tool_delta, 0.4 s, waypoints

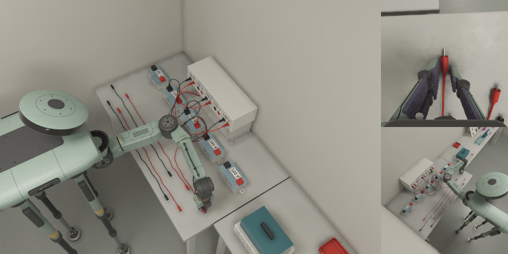R 58 1650 659, 0 100 0, -88 0 -48, 19. Base. Camera 1669, 0 82 57, 100 0 0

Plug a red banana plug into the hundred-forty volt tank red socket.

R500500500500500500482 B500500500
